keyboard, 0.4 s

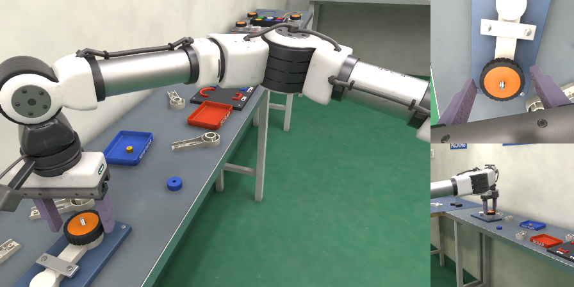R -219 371 336, 0 100 0, -100 0 4, 73. Camera 424, -2 56 83, 100 3 0

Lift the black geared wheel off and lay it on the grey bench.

> f2 x40
